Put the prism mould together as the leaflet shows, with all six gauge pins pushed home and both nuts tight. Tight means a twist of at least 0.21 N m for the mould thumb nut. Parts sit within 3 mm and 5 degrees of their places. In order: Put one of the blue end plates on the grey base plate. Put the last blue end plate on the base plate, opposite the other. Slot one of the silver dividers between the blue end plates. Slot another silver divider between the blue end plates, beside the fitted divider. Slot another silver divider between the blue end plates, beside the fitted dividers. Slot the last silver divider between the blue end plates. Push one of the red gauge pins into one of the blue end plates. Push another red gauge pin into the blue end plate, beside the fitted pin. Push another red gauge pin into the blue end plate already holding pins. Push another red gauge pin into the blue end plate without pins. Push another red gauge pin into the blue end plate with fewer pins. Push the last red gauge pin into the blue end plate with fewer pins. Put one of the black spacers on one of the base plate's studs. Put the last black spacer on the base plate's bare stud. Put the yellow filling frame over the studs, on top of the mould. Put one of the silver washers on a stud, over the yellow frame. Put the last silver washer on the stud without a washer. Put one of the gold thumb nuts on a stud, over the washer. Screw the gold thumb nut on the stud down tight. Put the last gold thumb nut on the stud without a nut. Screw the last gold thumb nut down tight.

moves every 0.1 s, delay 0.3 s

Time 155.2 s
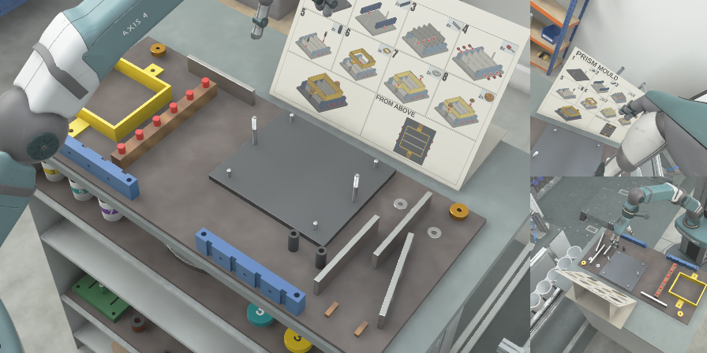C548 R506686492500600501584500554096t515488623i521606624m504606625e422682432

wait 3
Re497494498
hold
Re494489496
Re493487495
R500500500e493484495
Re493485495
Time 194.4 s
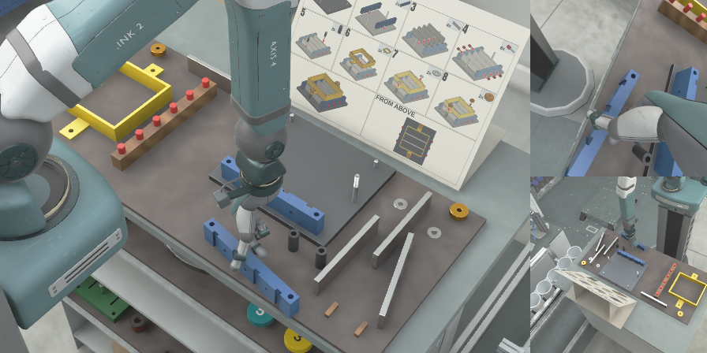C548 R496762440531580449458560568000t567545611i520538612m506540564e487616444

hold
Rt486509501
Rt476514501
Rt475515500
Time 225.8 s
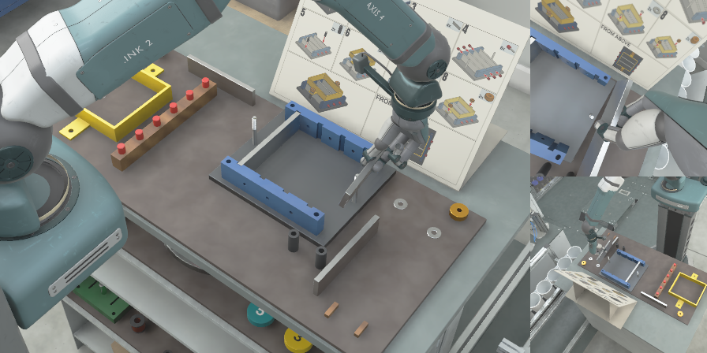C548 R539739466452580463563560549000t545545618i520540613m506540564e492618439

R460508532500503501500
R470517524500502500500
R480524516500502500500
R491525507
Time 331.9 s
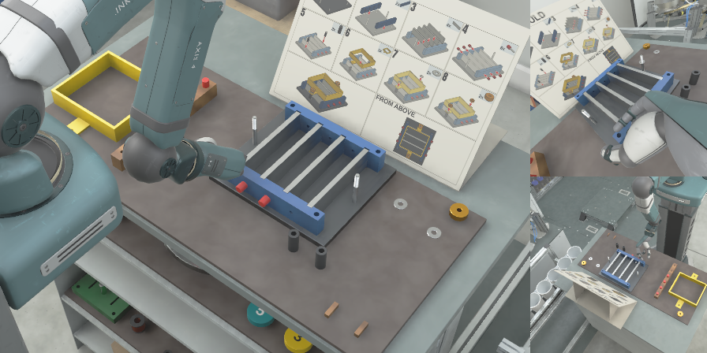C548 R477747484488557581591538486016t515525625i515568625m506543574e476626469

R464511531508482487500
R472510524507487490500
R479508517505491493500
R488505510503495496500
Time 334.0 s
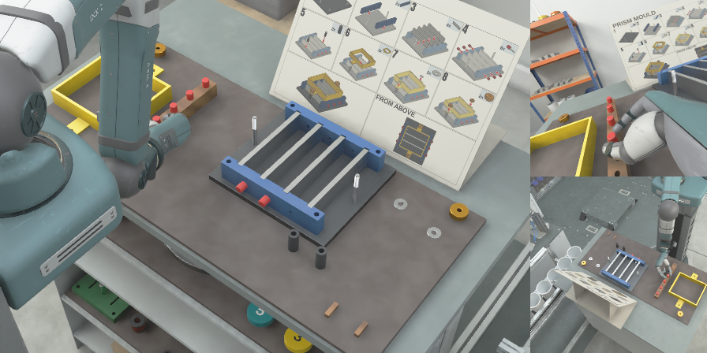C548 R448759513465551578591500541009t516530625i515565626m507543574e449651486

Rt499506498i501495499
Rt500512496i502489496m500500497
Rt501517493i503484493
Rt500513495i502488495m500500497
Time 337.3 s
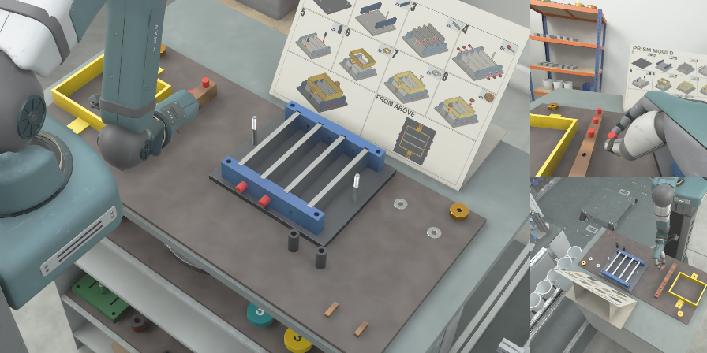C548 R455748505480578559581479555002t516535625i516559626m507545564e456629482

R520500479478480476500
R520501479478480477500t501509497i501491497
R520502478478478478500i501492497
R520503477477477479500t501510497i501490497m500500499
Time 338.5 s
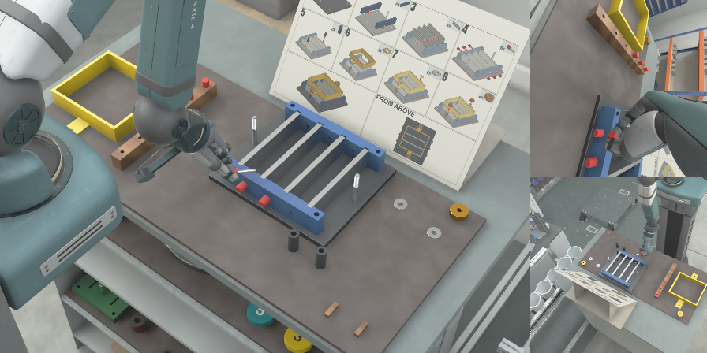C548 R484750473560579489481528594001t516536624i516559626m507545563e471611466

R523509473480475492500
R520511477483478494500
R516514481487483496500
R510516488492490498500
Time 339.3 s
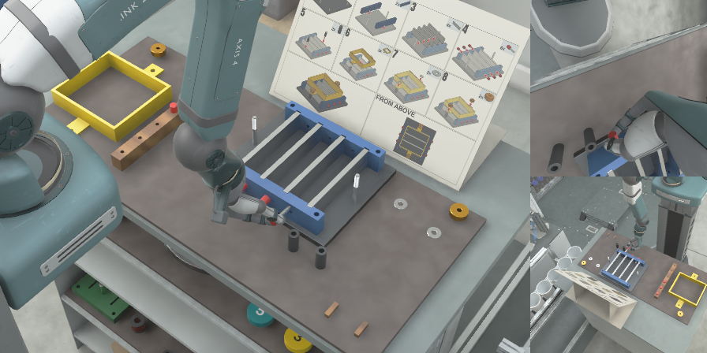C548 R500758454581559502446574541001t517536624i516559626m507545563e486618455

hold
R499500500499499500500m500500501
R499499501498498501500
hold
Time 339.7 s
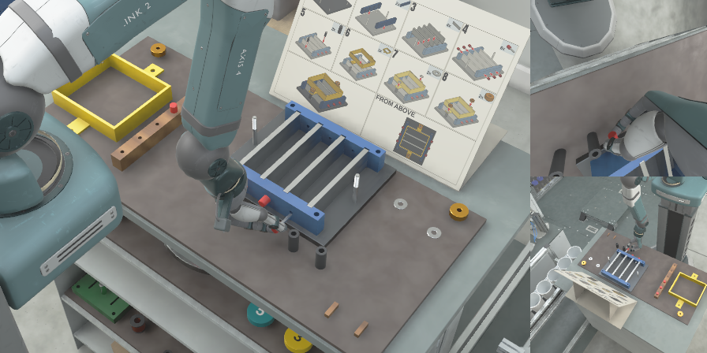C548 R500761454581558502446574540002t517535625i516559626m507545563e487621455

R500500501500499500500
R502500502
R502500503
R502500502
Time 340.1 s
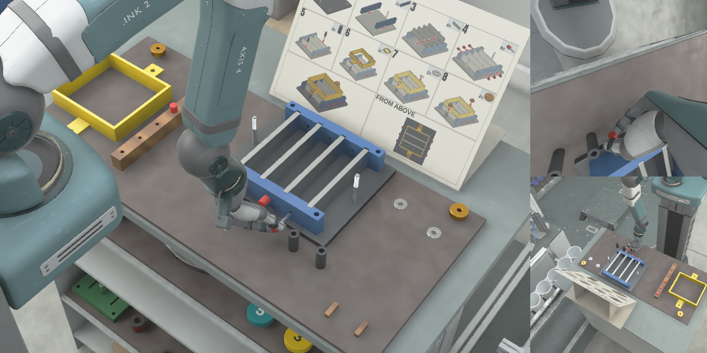C548 R500761454581559502445574538002t517535625i516559626m507545563e487620455

hold
hold
hold
R502499503
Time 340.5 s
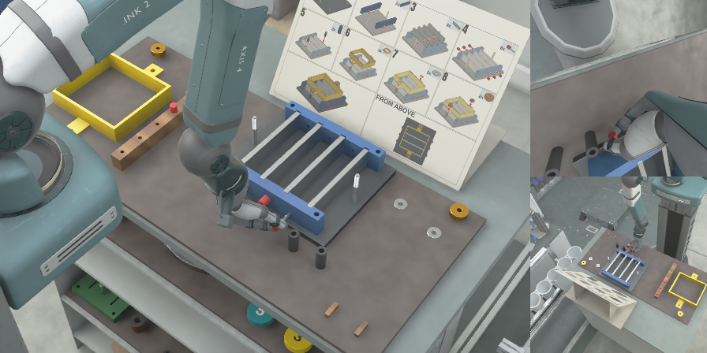C548 R500761455581559503445574538002t517535625i516559626m507545564e487620455

R504499505499500501500
R505500506
R505500506500498499500
R504500505502495495500
R504501505502492491500
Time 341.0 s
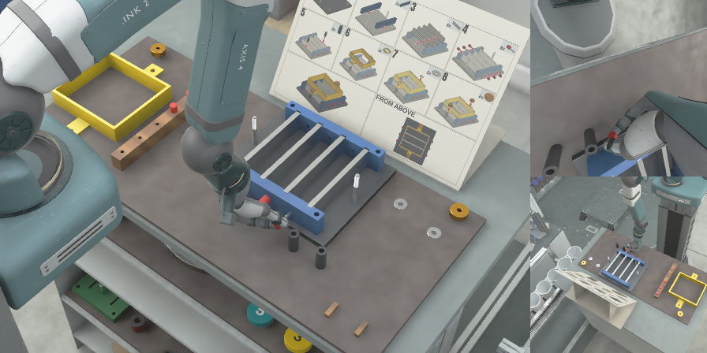C548 R502760456580559503444574538002t517535625i516559626m507545564e487619455

R504502505502491491500
R504502504502492492500
R502500502501495495500
R500500501
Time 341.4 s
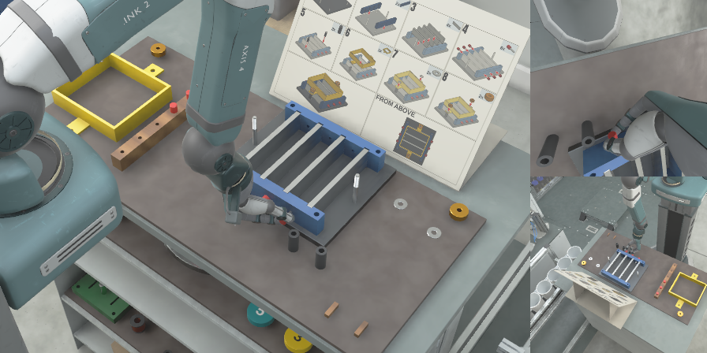C548 R503760458583556507446576536002t517535625i516559626m507545564e487621456

hold
hold
Rt499506498i500493497
Rt500502499i500498499
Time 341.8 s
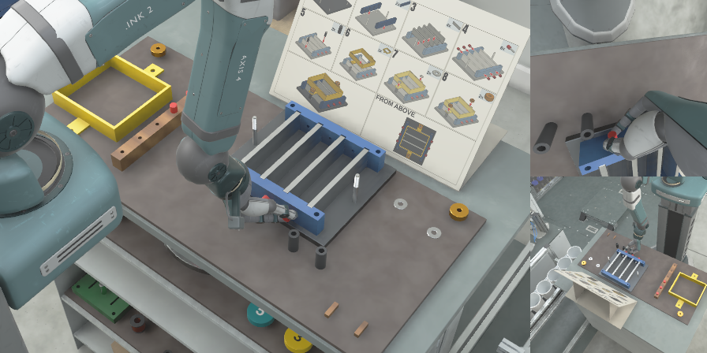C548 R505761460587547516450580532002t518535625i516559626m507545564e487625457

Rt500499500i500501500
Rt500497500i500503500
Rt500495500i500505500
Rt498489500i500509500m500500502
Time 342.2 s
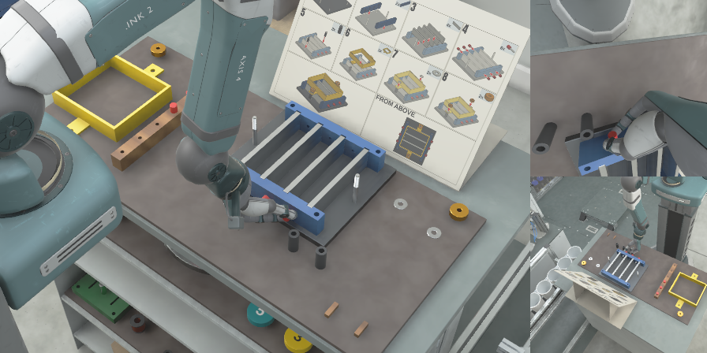C548 R505761460587547516450580532002t518535625i516560626m507545564e487625457

Rt497489500i500507500m499499509
R501500500t496490500i499507500m499499509
Rt496493499
Rt495495499i498506500m500500504
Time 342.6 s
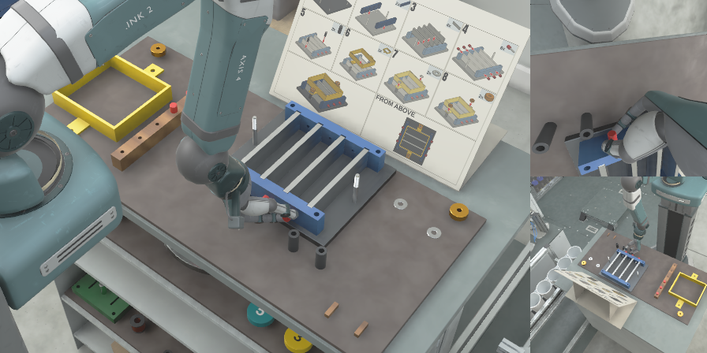C548 R505761460587547516450580532009t518531625i516563625m507544564e487624457

hold
Rt498501501i498507501
R499498501t501504501
R494486504500498500500t502505501
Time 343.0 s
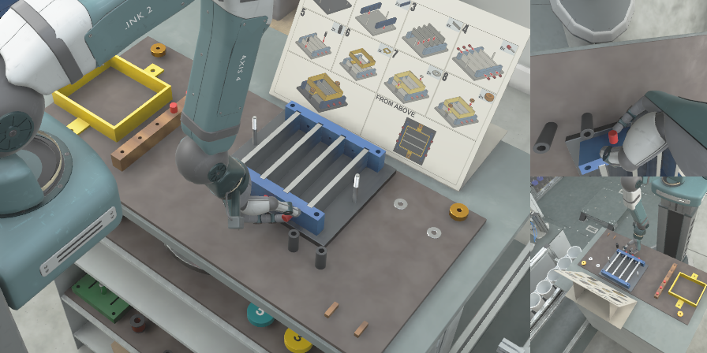C548 R505760460587547516450580532018t515522624i516566625m506543573e487624457

R487473508502498500500i499506501
R483471514509507503500i500499500
R482478518517518506500i501496500
R483488522522524509500
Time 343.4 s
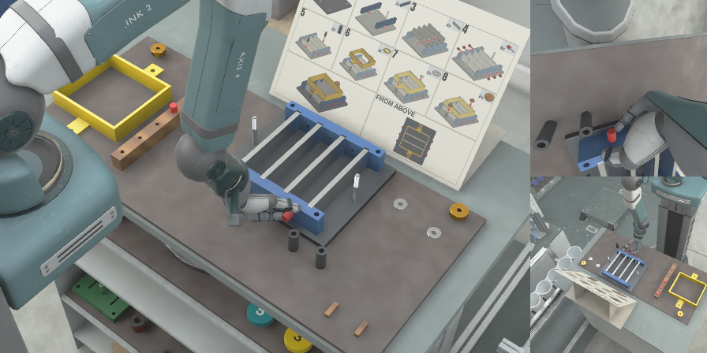C548 R504758460586547517450580532018t514524625i514571625m506543575e486622457

R483494524525526512500i500497500
R482497524526526514500
R481497522526525515500
R482496522526525516500
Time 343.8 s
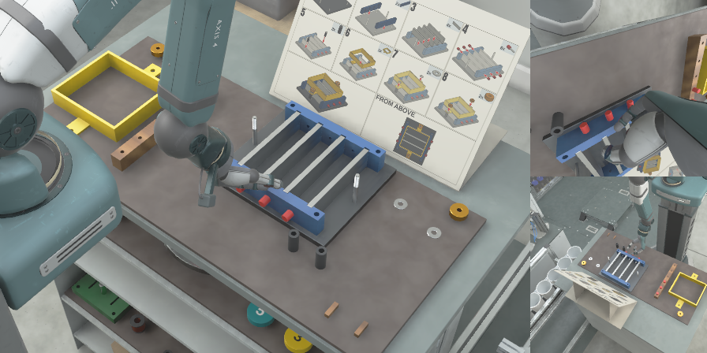C548 R497749467586551509454567558016t515526625i515569626m506543575e478614461

R483496521526524518500
R483497521526523519500
R483497520526522519500
R484497519526521520500
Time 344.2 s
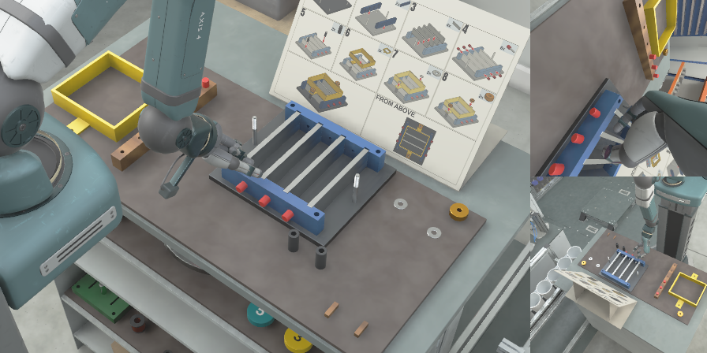C548 R489748476575567500473530591015t515526625i515568626m506543575e473615467

R485497519526520522500
R485498518526519523500
R485498517526518523500
R486499517526517524500
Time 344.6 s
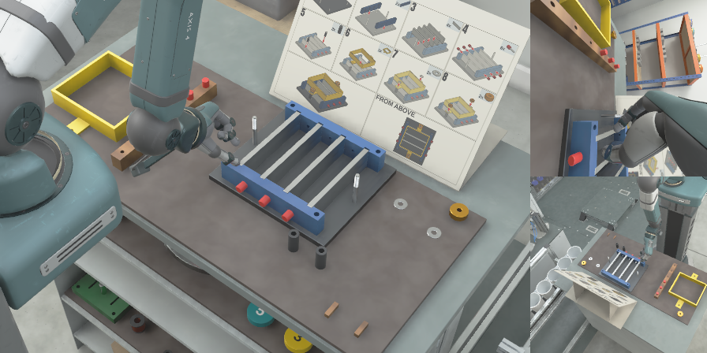C548 R482747485554584508503489599015t515526625i515568626m506543575e469618471

R486499517526516525500
R485499516526514526500
R486500516526513527500
R486501516526511528500
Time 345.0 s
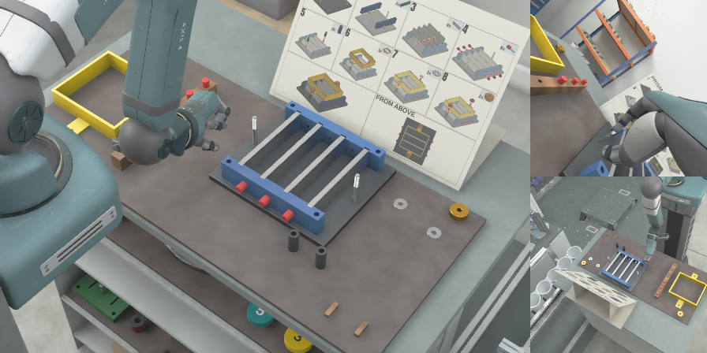C548 R475746493529591530537460584015t515526625i515568626m506543575e467625475

R486501516526510529500
R485501516526508529500
R486502516525506530500
R486502516524505530500
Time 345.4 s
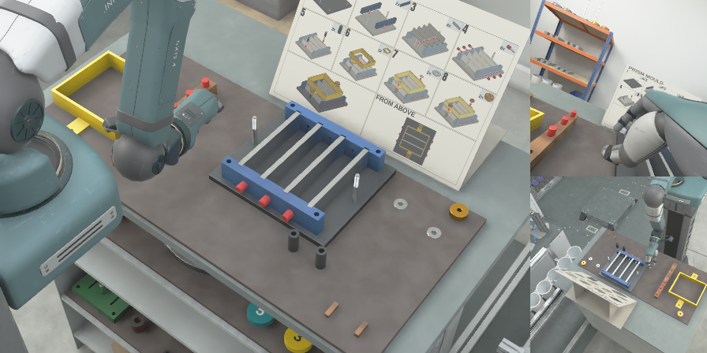C548 R469746501507582557565454560015t515526625i515568626m506543575e464635479

R487502516522503529500
R488502514519501525500
R491502511515501522500
R493502509512500517500
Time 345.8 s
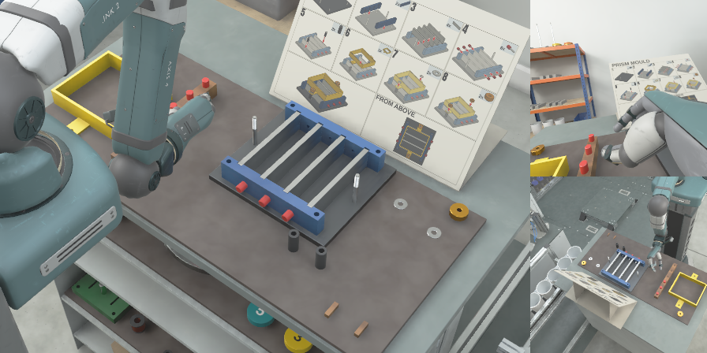C548 R462745510483549586590472534015t515526625i515568626m506543575e459647482

R495501506508500512500
R497500503504500507500
R499500501
hold
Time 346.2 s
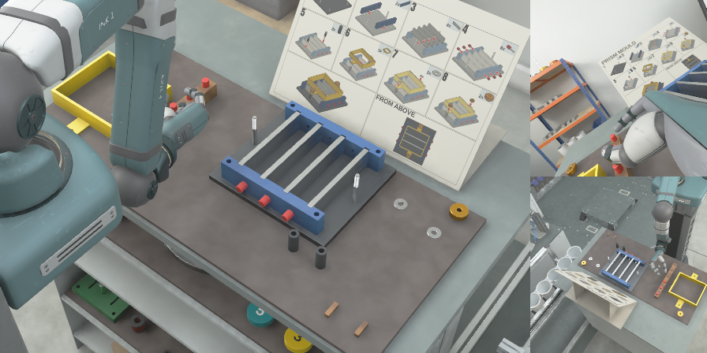C548 R457745515473520594596495529015t515526625i515568626m506543575e454655484

R500500500500500500500
hold
R500505500e500506500
R501513500e500514500
R501520500e500521500
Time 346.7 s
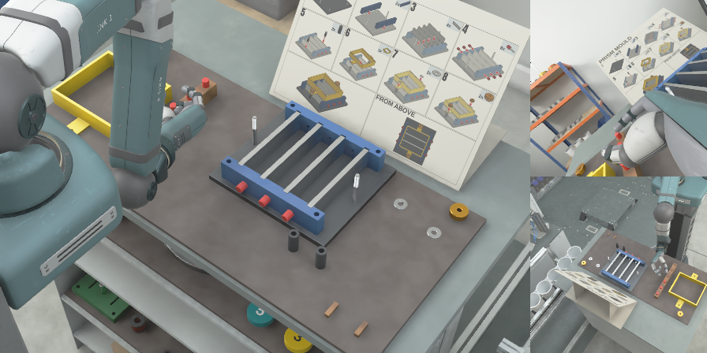C548 R456745516471514595596500529015t515526625i515568626m506543575e453656484

R500521500e500522500
R500518500e500518500
R500509500
hold
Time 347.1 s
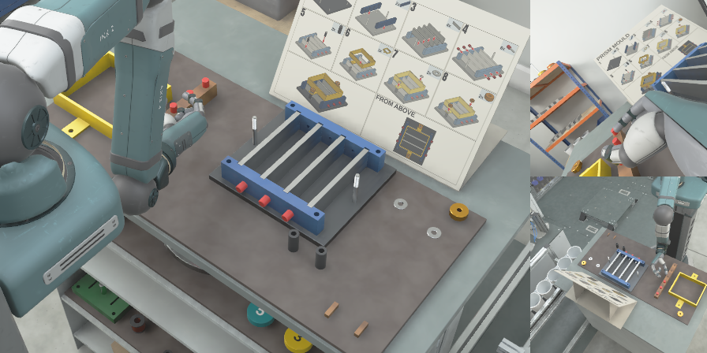C548 R456750516471514595596500529015t515526625i515568626m506543575e454661484

hold
hold
hold
R500508500
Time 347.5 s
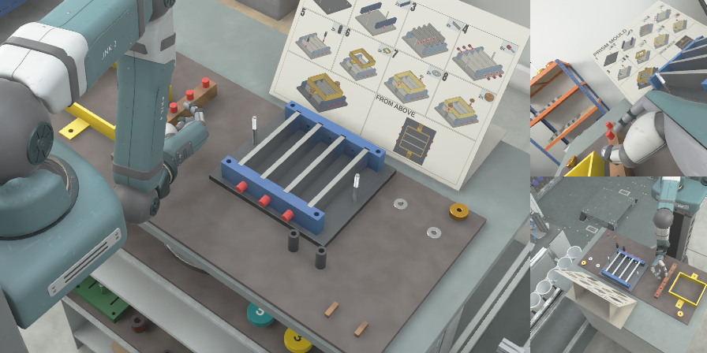C548 R456754516471514595596500529015t515526625i515568626m506543575e454666484

R500515500
R500512499
hold
hold
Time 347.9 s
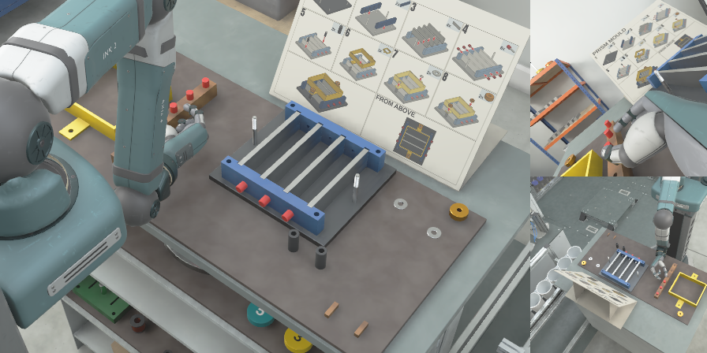C548 R456757516471514595596500529015t515526625i515568626m506543575e453667484

hold
R499499507500499500500
R497499514500498500500
R496501515500498500500
R496503511500498500500
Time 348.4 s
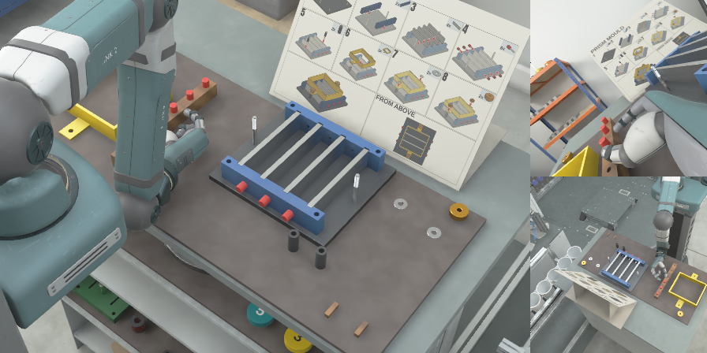C548 R456759516471514595596500529015t515526625i515568626m506543575e453670484

R498502506
hold
R500500500
hold
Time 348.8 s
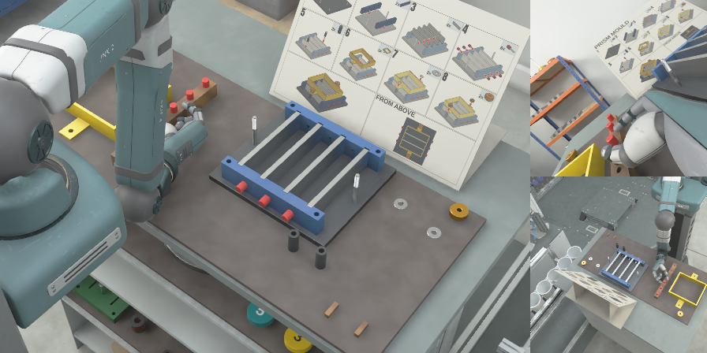C548 R455759522469514594595500531015t515526625i515568626m506543575e451669485

Rt500506500i500494500
hold
Rt500506500i501494500
Rt500506500i501493500
Rt500505500i501494500
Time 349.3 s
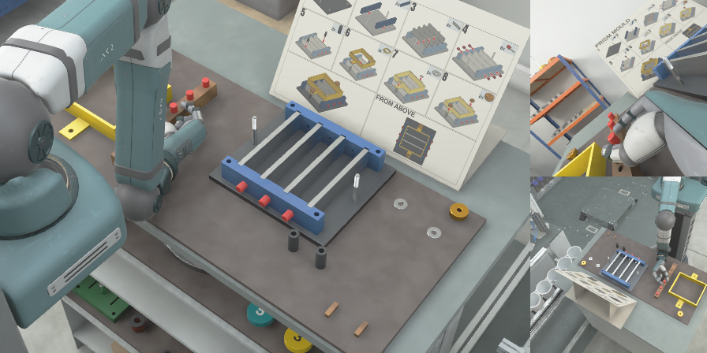C548 R454760522469514594595500532011t515529625i515565626m506543575e451669485

Rt500506500i501493500
Rt501506498i501493498m500500499
Rt501512495i502488495m500500497
Rt501517493i502484492
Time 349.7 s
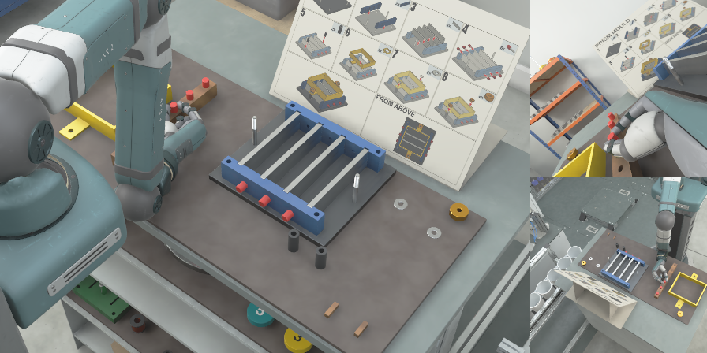C548 R454760522469514594595500532003t515533625i516560626m506543575e451669485

Rm500500497
Rt502517494i503484494m500500497
Rm500500497
Rm500500497
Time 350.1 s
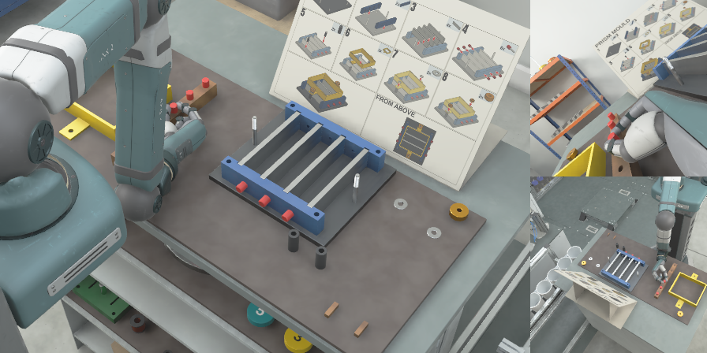C548 R454759522469514594595500532001t515535624i516558625m506543572e451669485

R500498500
R500488500m500500497
R501478500
R501476500t501516495m500500497
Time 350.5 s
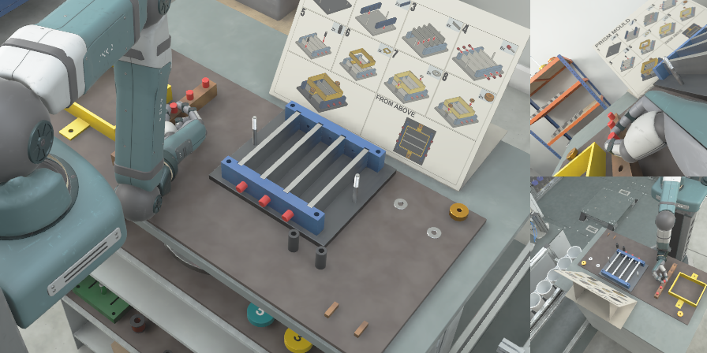C548 R454760522468514594595500532001t516535624i517558625m506544569e451669485

R500480500
R500489500m500501497
R500496500
hold
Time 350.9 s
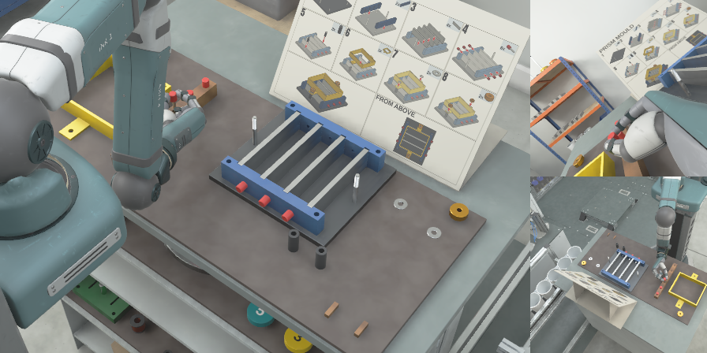C548 R455751522469514594595500532001t515535624i517558625m506544565e451662485

hold
R514494501492503502500
R529488502483506506500
R542484503475509509500
R550485503470510512500t503516494
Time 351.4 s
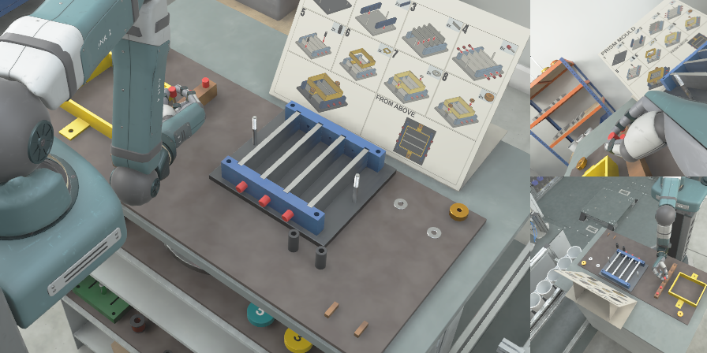C548 R455749522469514594595500532001t515535624i517558625m506545563e451659485

R555489504467510514500
R558494503466510516500
R560498503467509517500
R561501503467509518500
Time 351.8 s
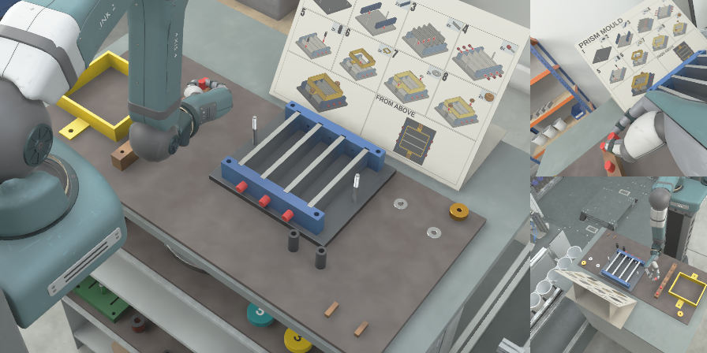C548 R471745523476540588596521517001t515535624i517558625m506545563e459633478

R562505503468508520500
R562508502469508521500
R557512501472506520500
R550515501476505519500
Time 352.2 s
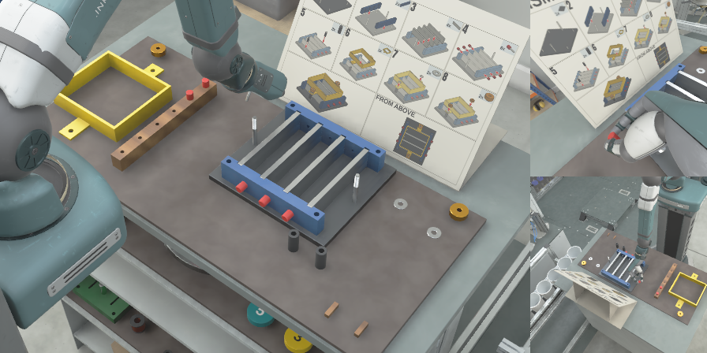C548 R494745525472570566588546488001t516535624i517558626m506545563e465614466

R541518501481504516500
R532520502485504513500
R521521502490503509500
R509520501
